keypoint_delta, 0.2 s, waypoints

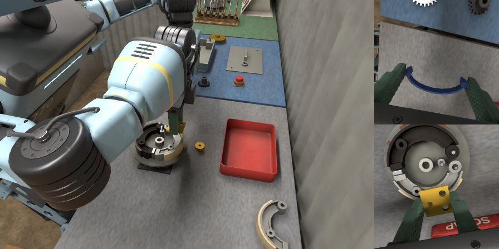R -23 435 501, 0 100 -1, 21 1 98, 38. L -16 418 754, 0 100 0, 98 0 -21, 86. Base. Camera 548, 1 66 75, 100 -1 0

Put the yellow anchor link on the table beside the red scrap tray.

R544503458501500505499500495 L500499500494501501506501499
